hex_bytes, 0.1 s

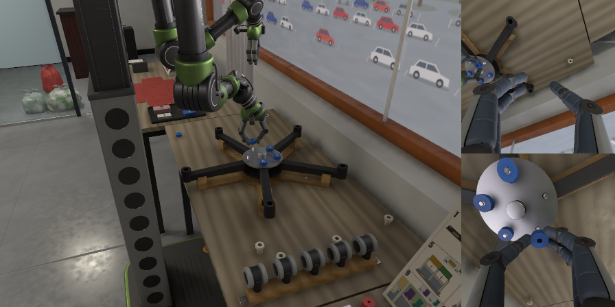R 66 612 1153, 0 100 2, -100 0 2, 19, tips 0 -18 145, 12 17 146, -12 19 147. L 88 378 1428, 0 100 0, 30 0 96, 36, tips 0 27 146, 12 -26 146, -12 -26 147. Base. Camera 740, -2 50 86, 100 3 0

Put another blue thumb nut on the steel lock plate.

800803806800800800F7A800800800800800800800800800800800800800800800B6F800800800800800800800800800800800800
